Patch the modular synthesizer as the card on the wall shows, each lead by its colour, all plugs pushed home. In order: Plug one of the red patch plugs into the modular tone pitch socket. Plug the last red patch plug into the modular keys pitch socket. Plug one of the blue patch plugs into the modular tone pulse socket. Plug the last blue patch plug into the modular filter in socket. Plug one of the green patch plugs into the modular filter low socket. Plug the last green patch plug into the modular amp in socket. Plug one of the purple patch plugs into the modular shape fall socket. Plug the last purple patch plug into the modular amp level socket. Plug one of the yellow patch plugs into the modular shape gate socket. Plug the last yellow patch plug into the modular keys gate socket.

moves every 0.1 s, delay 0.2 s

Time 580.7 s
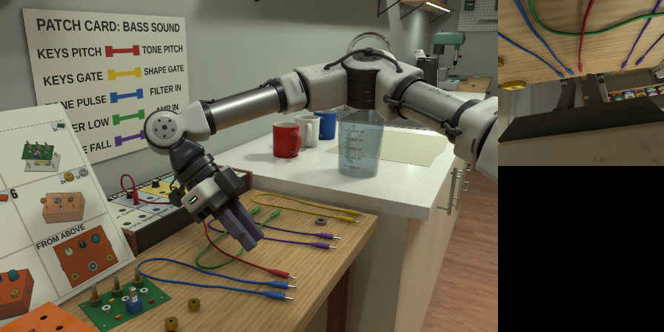C517 R504580398565572475537499593022e551517432

hold
hold
hold
R505501498500502500500
R510502496500504500500
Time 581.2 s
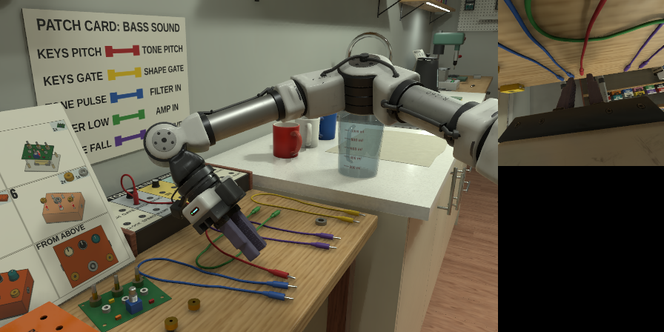C517 R504582397566571474537500593022e551518432

R514504494500506500500
R515506494500508500500
R514509494500508500500
R512511495500506500500
R507512497500504500500e506503503
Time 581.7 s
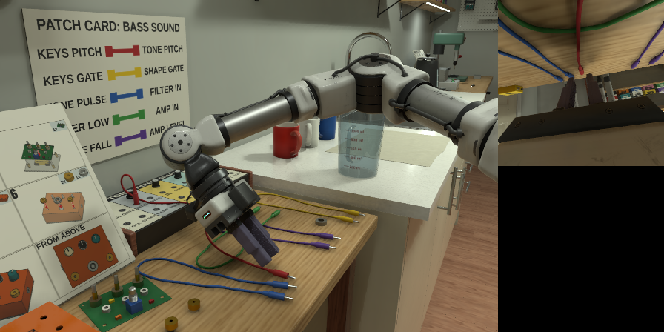C517 R510584395563571467546500589022e559518436

R504511499e501502501
R501509499
R501506499
R500503500
hold
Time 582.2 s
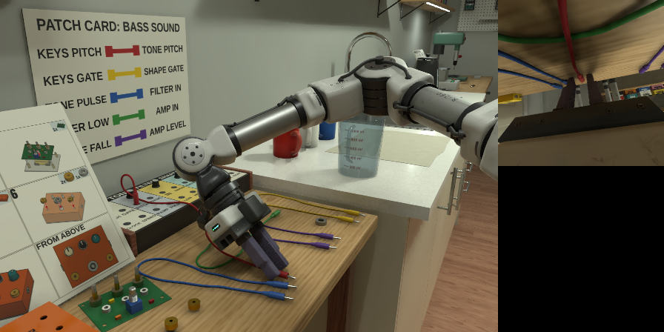C517 R512589394561571465549500587022e560520437

hold
R500502500500500500478
hold
hold
hold
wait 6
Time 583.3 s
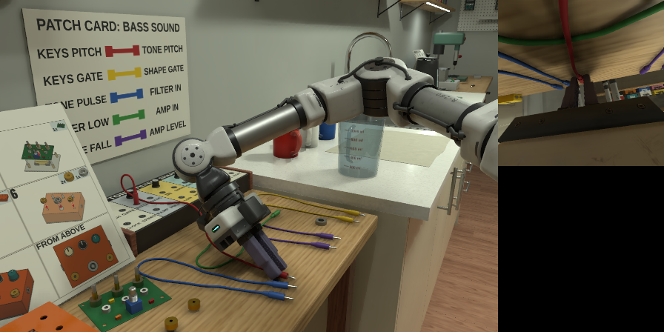C517 R512589394562571465549500587009e560520437

hold
hold
R497492502501499502500
R493482504503499505500
R487471507505498512500
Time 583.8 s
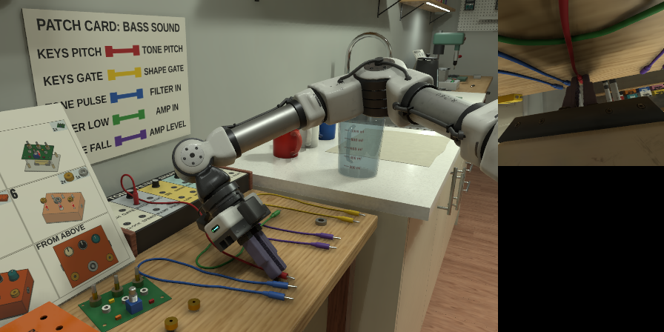C517 R512589394561571465549500587009e560520437

R482465509507497517500e513469496
R472460513509496522500e514466494
R462459517510495525500
R452462521510495527500e507489498
R446468524511495528500
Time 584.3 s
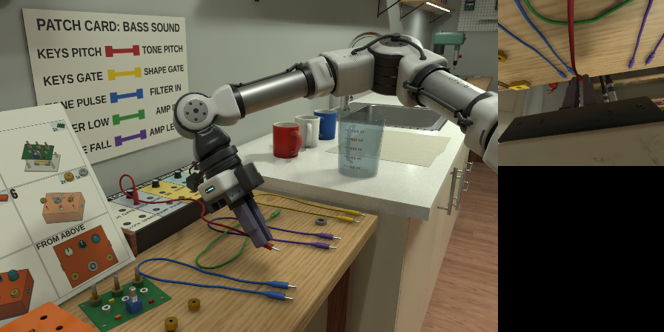C517 R503573398541588476545503589009e566506435

R441477527511495529500e497510503
R437483528511495529500e494512503
R435488529511496529500e493512502
R434489529512496529500e493507500
R434490528512495529500e494510501
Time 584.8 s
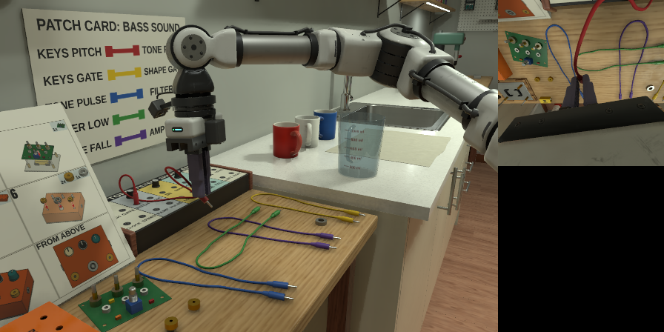C517 R474559410495600495534507594009e564508435

R436492528511495529500e494512502
R440503526511495528500e495519504
R446516522511495527500e498526506
R460527515509496523500e500529507
R475532509507497518500e503527507
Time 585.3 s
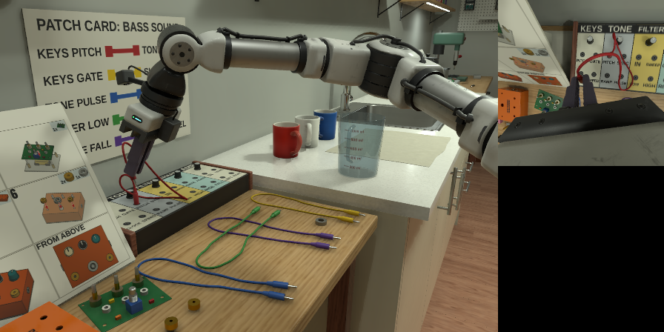C517 R442556423449586510524503597009e560516436

R488527503504498510500
R494521500501499504500
R498513499
R499508500
R500504500
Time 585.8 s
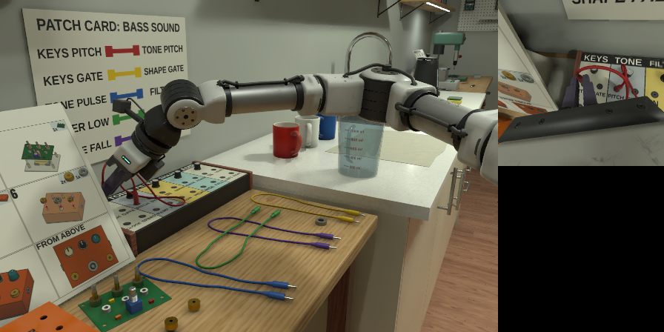C517 R432568427432572514520500598009e561525438

hold
hold
hold
hold
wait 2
R500501500
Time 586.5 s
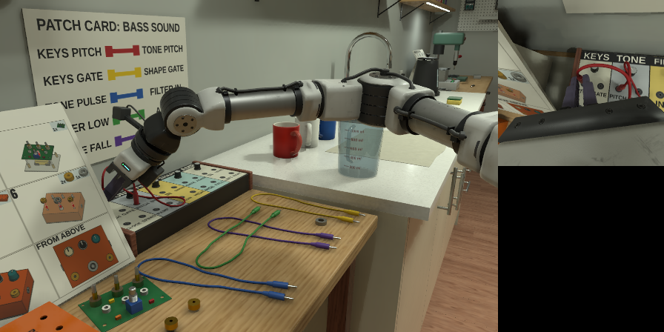C517 R432570427432572514520500598009e561526438

R499504501
R499506501
R499506500
R500506500
R500506500
R500506500
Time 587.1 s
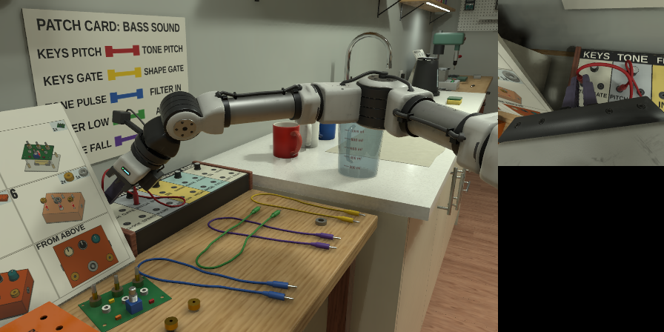C517 R432572427432572514520500598009e560527438

R500506500
R500508500
R500509500
R499508500e500502500
R499509500e500502500
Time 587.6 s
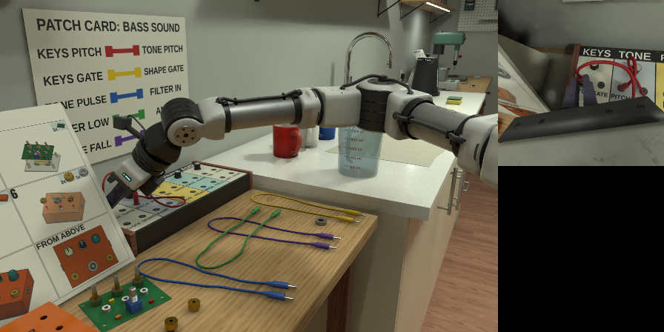C517 R432574427432572514520500598009e561529438

R499511500e500503500
R499513500e500503500
R499512500e499505500
Re497503499
R499508500
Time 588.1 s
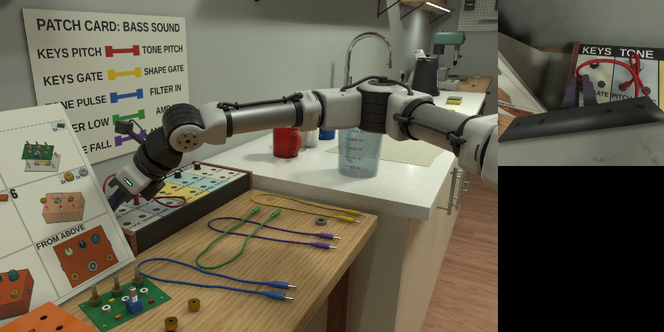C517 R432576427431571514520500598009e561529438

R499506500
R499504500
R499501500
R499499500
hold
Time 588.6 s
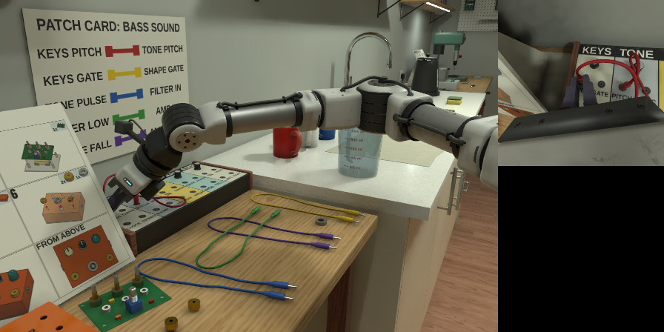C517 R432576427431572514520500598009e561529438

hold
R499498500500500500515
R499498500500500501508
hold
hold
hold
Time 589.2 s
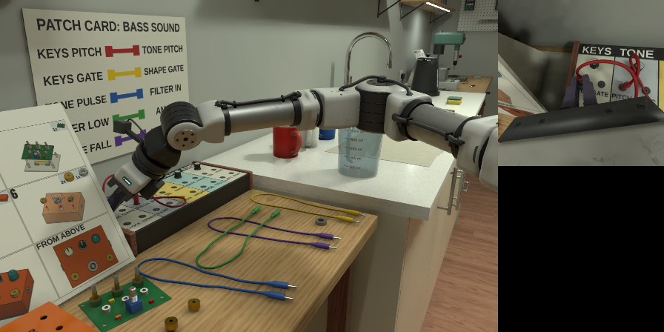C517 R432576427432572513520500598010e561529438

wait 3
R506493499
R511485498500500498500
R519476496499500493500e508477500
R525473493497500486500e504471497
R534472488496500479500e499465493
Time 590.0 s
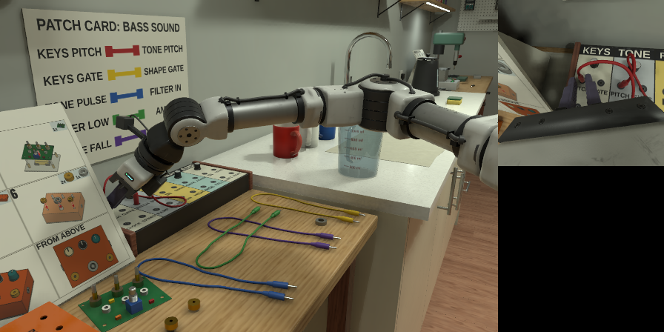C517 R434571426433573514520500598017e563525439

R541473483494500473500e495466490
R549477476494499470500e493468489
R553484470493499469500e492474489
R555493466493499468500e490480489
R555500464493500468500e487487490
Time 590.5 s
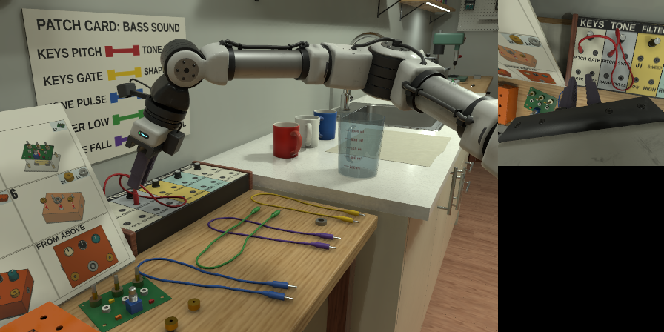C517 R454559418467594507519499598017e562509434

R555506463494500468500e486492491
R554510464494500468500e484499493
R551516465493499467500e482506494
R548523467493500468500e481513496
R542530471493500469500e478520496
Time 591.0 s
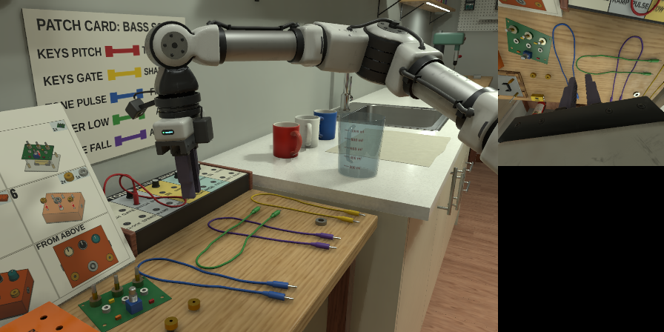C517 R482560401520598498518499598017e556506431

R535533476494500471500e477518494
R526533483495499475500e476514491
R518529488496499480500e479514492
R511522493497500487500e486512495
R506516496e492506497
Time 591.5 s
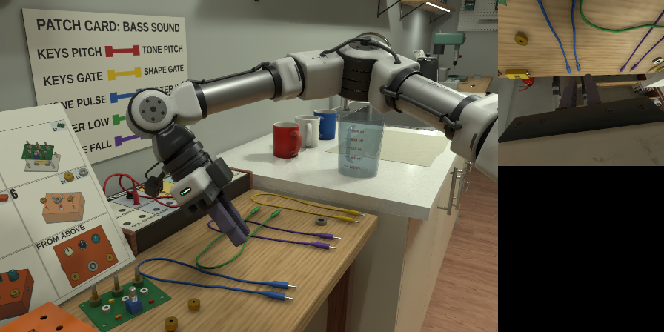C517 R500575390563577490516499599017e545514427

R503510498500500498500e496499497
R501505499e497494496
R500502500e498494497
hold
hold
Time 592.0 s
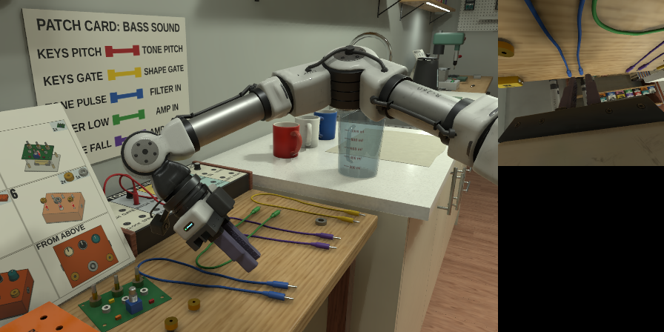C517 R502581388570571489516500599017e543514426

hold
R505501498500501500505
R511502497500502500500
R517504497500503500500
R519507497499504500500
R517510497499504500500
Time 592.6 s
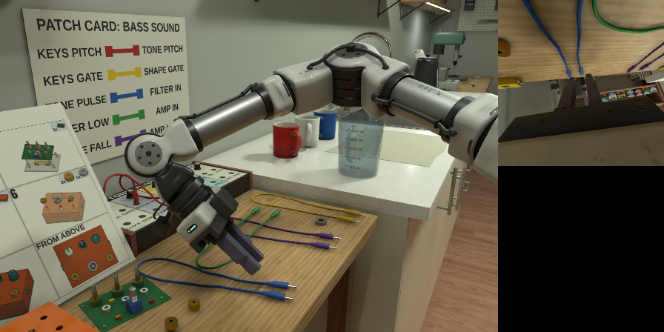C517 R505582387569571488518499598022e546513427

R513512497500503500500
R508512498500502500500
R504511498e501502501
R501508500
R500505500
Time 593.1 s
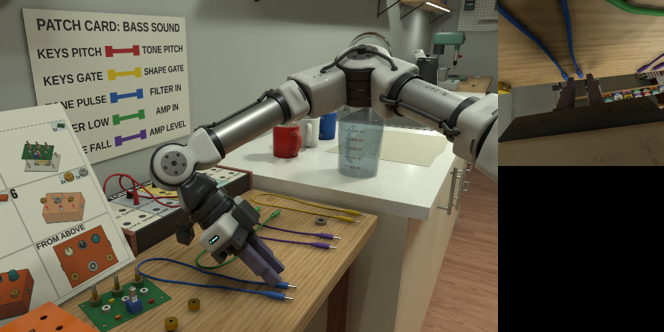C517 R512587386569571484523500597022e550515431

R500503500
hold
hold
R500501500500500500478
hold
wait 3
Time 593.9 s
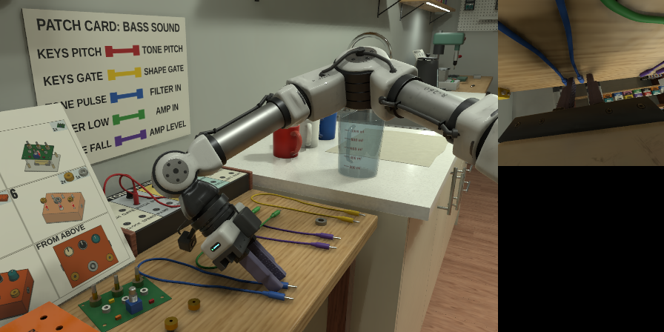C517 R512589386569571484523500597021e549515430

hold
hold
hold
R498493502501500502500
R496484505502501505500
R492473509505502511500
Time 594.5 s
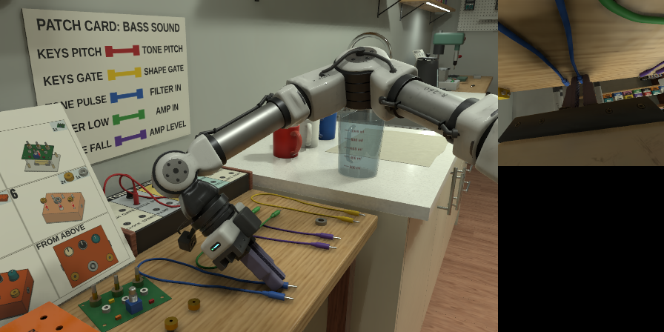C517 R512588386568571484523500597009e550515430

R488467512507503517500
R481462518510504522500e531473504
R476460526511504525500e534485508
R470462534512505527500e533493509
R465467540512505527500e529500509
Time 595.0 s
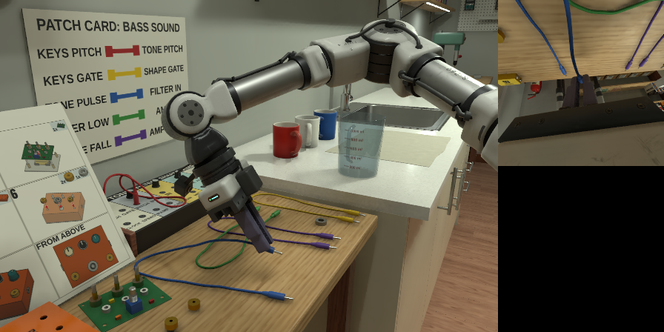C517 R504572394542590491529496596009e562503432

R461475545512505528500e524505509
R458481548512504528500e520514511
R457486550513504529500e518519511
R456488551513505529500e517516509
R457491551513505529500e517512507
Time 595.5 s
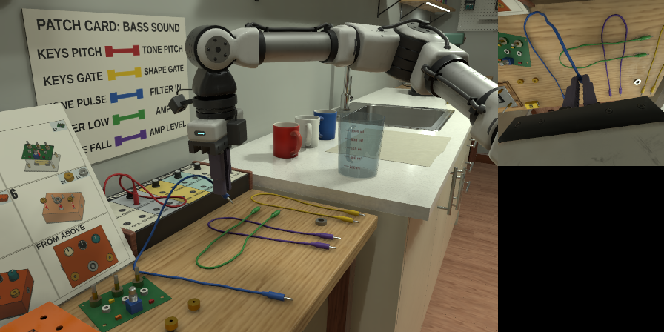C517 R484559416495599509540494592009e574507437

R457494550513505529500e515513507
R460506545512504528500e513520508
R465518538511504526500
R475528526510503521500
R483530515507503516500
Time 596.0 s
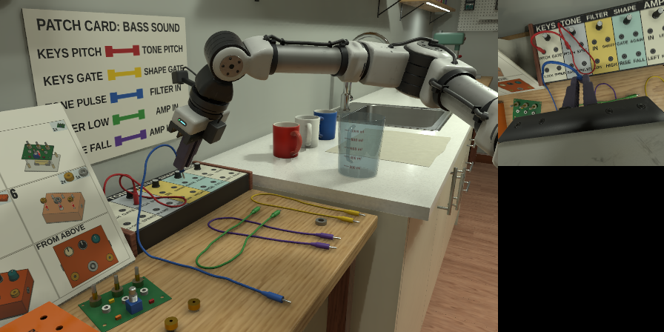C517 R464559439452582530550498587009e581516441

R491526506504501509500
R496519502e502512502
R498512500e498503500
R499507500500500500500
hold
